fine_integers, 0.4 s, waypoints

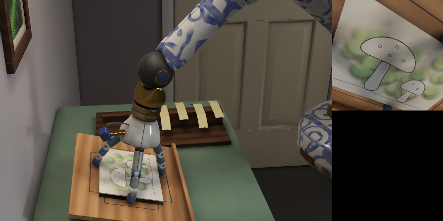R 650 2 861, 24 -5 -97, -21 -98 0, 142, tips 0 -84 145, 74 43 146, -76 43 144. Camera 864 929 1472, -28 -86 -43, -95 31 -1
64985,231,86121,30729,-3273,3780,14210,0,-8430,14496,7385,4263,14552,-7564,4323,14420

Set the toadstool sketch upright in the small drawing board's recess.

64989,212,86103,30718,-3267,3767,14210,0,-9118,14139,8028,4595,14113,-8079,4653,14086
